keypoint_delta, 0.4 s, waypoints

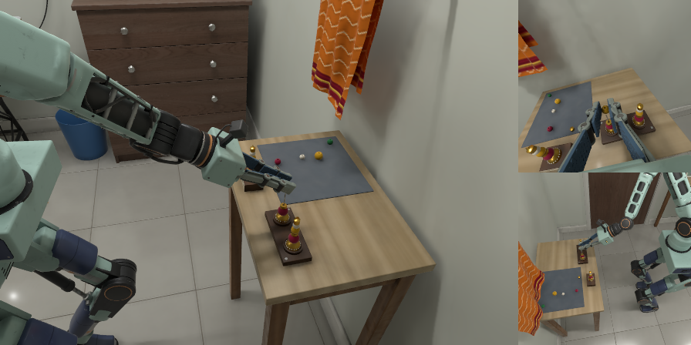R 74 516 576, 82 53 18, 23 -1 -97, 17. Base. Camera 653, 3 65 76, 100 -5 0

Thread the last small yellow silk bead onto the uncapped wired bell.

R499513502501499496498499505 B500500500
